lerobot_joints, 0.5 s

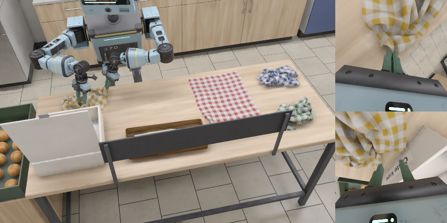R joints 123 46 -87 107 75 -98 -73, 546 -262 113, 23 -22 -95, 73 68 2, 42. L joints 118 10 -94 113 75 -65 56, 383 -112 56, 9 -41 -91, -78 -60 20, 2. Torso joints 365. Base. Camera 1986 21 1386, -69 11 -71, 19 98 -3
{"right_j1.pos": 122.6, "right_j2.pos": 45.9, "right_j3.pos": -87.3, "right_j4.pos": 107.0, "right_j5.pos": 74.9, "right_j6.pos": -98.4, "right_j7.pos": -73.3, "right_grip.pos": 38, "left_j1.pos": 118.1, "left_j2.pos": 9.9, "left_j3.pos": -93.7, "left_j4.pos": 112.7, "left_j5.pos": 75.2, "left_j6.pos": -64.6, "left_j7.pos": 55.7, "left_grip.pos": 2, "t1.pos": 364.7, "forward.pos": 0.0, "left.pos": 0.0, "turn_left.pos": 0.0}

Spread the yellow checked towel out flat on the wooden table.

{"right_j1.pos": 118.4, "right_j2.pos": 44.0, "right_j3.pos": -93.2, "right_j4.pos": 109.1, "right_j5.pos": 62.2, "right_j6.pos": -92.2, "right_j7.pos": -75.8, "right_grip.pos": 38, "left_j1.pos": 117.9, "left_j2.pos": 9.9, "left_j3.pos": -93.8, "left_j4.pos": 112.6, "left_j5.pos": 75.2, "left_j6.pos": -64.5, "left_j7.pos": 55.7, "left_grip.pos": 0, "t1.pos": 365.8, "forward.pos": 0.0, "left.pos": 0.0, "turn_left.pos": 0.0}
